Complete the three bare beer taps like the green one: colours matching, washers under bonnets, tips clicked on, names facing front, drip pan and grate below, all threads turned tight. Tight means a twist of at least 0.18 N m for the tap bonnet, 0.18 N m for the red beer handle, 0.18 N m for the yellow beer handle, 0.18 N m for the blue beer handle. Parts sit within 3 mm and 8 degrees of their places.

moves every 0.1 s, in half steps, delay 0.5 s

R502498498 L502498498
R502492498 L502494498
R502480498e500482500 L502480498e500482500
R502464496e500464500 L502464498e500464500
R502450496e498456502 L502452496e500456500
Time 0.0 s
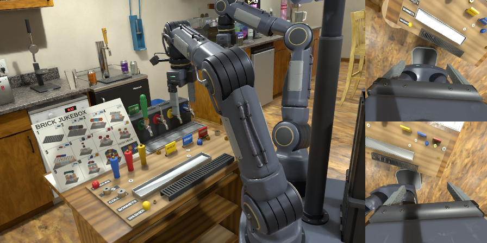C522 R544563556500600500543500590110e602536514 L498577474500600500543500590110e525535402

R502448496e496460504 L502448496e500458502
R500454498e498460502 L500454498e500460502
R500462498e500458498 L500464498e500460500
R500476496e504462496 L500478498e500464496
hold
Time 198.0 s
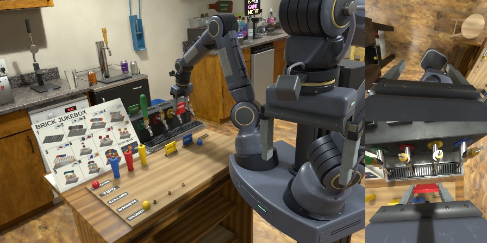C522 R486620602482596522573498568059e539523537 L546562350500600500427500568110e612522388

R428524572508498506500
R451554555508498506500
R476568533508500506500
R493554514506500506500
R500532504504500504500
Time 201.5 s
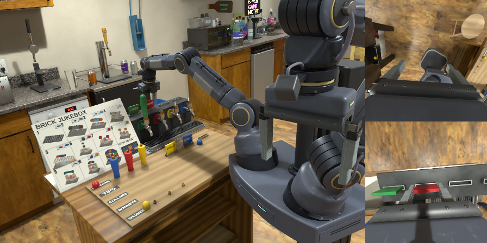C522 R446623625486598516573500568059e504554556 L546562350500600500427500568110e612522388

hold
hold
hold
hold
hold
R517492485
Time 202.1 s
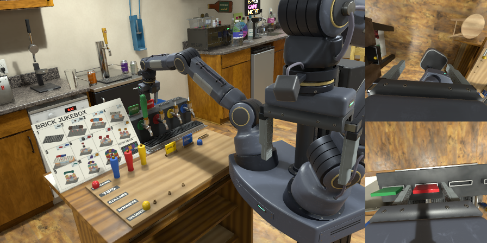C522 R446623626486598515573500568078e504555556 L546562350500600500427500568110e612522388

R534488468502500502500
R555498447502500504500
R570514430502500504500
R580526421502500502500
R584534419502500502500
R583540417502500502500
R582540419502500502500
R582542419502500502500
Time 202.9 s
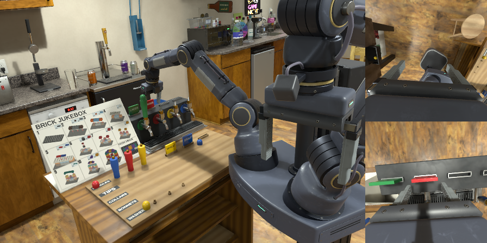C522 R453623619485597517573500568078e509544551 L546562350500600500427500568110e612522388

R583544417502500502500
R580544419502500502500
R576544424502500502500
R559538441502500502500
R536528462
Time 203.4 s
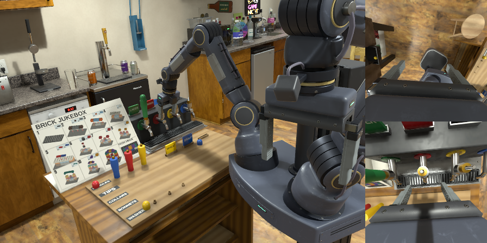C522 R474632598482596520573500568078e526528540 L546562350500600500427500568110e612522388

R519516483500500500500
hold
hold
hold
hold
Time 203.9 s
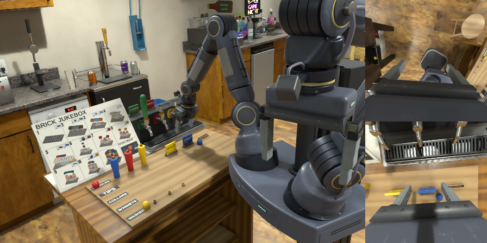C522 R494644578479595523573500569078e539523536 L546562350500600500427500568110e612522388

hold
R500502502
hold
hold
hold
R500522500
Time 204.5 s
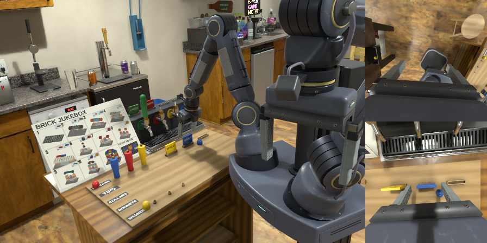C522 R495645576479595522573500569078e538523536 L546562350500600500427500568110e612522388

R500546498
R502552498500502500500
R502538500
R502520500
R502506500
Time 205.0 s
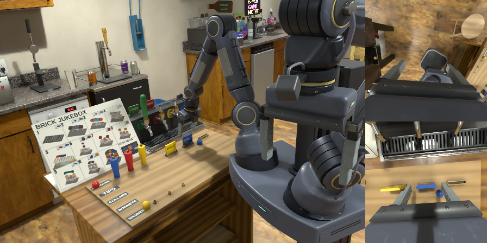C522 R495646577479595523573500569078e538523536 L546562350500600500427500568110e612522388

hold
R502498500500500500472
hold
hold
hold
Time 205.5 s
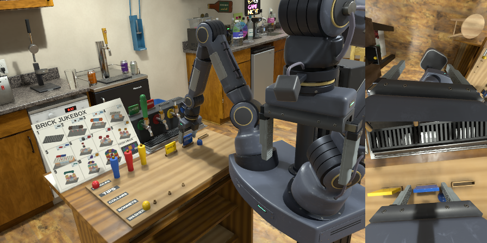C522 R495656577479595523573500568078e528528541 L546562350500600500427500568110e612522388

hold
R502500500
hold
hold
R502470500
R502440504
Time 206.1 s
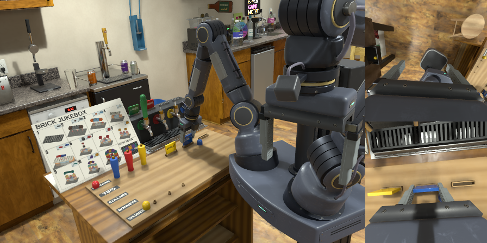C522 R495656576479595523573500568059e528528541 L546562350500600500427500568110e612522388

R503426524502500502500
R505424552504500502500
R507422584504500504500
R510422606506500504500
R511422616508500504500
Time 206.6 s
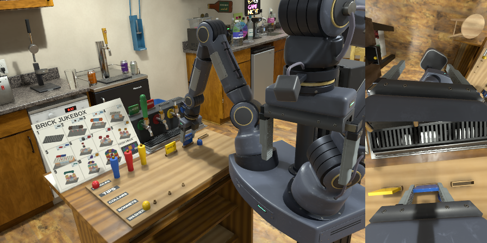C522 R495652577479595523573500568059e533524538 L546562350500600500427500568110e612522388

R509422618508500504500
R509424616506500504500
R511424616506500504500
R509426618508500504500
R501430616508500504500
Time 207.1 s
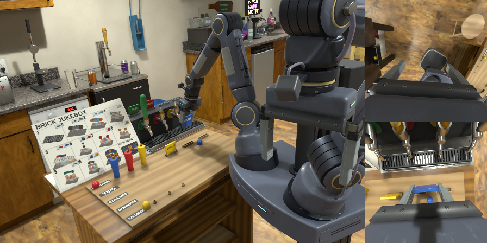C522 R497631596476594526573499568059e543521535 L546562350500600500427500568110e612522388

R487436623508500506500
R471450620508500506500
R448480609508498504500
R433510596508498504500
R446548565508500506500
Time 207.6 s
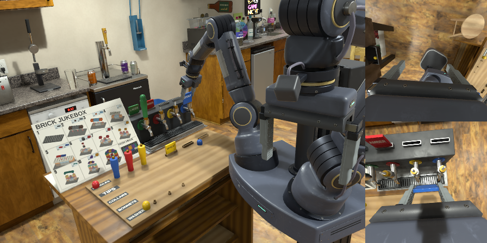C522 R499611627474591532573497568059e533526542 L546562350500600500427500568110e612522388

R466570536508502506500
R485560515508502506500
R496536504506500504500
R502514498
hold
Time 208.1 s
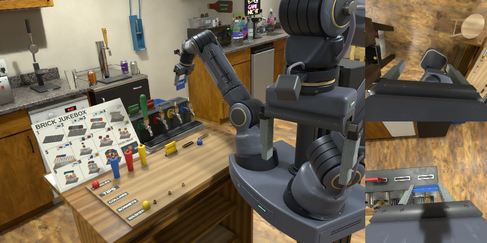C522 R488605654471589536572496569059e521541557 L546562350500600500427500568110e612522388

hold
hold
hold
hold
R502496498
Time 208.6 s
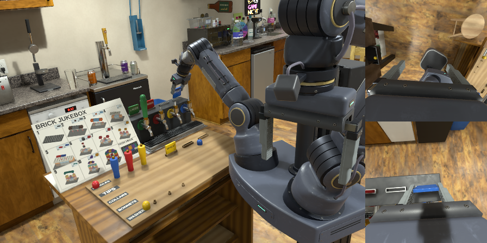C522 R484618659468586540573495568059e518547561 L546562350500600500427500568110e612522388

hold
hold
R502498498
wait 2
R502500498
R504504496
R504506494
R502504494
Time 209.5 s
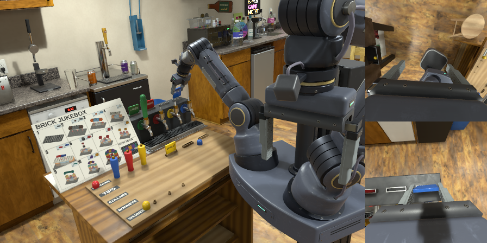C522 R484617659468586540573495568059e518547561 L546562350500600500427500568110e612522388

R502504494
R500502496494500496500
R500504498488500493500
R498506500483500491500
R500508502483500491500
R500508502483500491500
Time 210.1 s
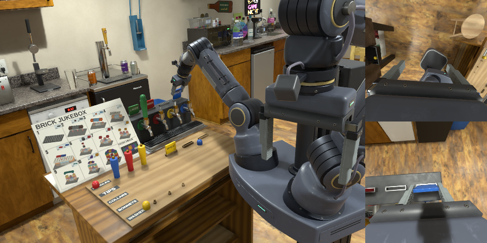C522 R484619658468585541573495568059e518546561 L546562350500600500427500568110e612522388

R500506502483500491500
R500506502485500491500
R502506500492500494500
R502506500
hold
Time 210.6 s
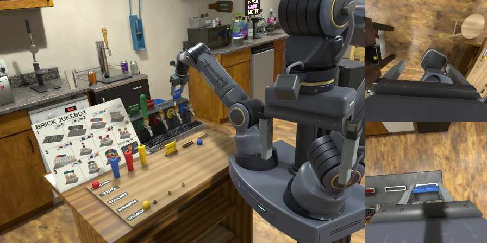C522 R483621659475592529573498568059e516555566 L546562350500600500427500568110e612522388

hold
hold
R502500498500500500519
hold
hold
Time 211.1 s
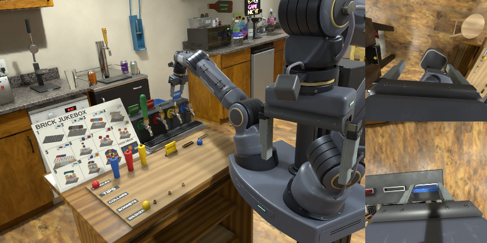C522 R483622660479595523573500568059e516561571 L546562350500600500427500568110e612522388

hold
hold
hold
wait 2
R506470496
R513444485
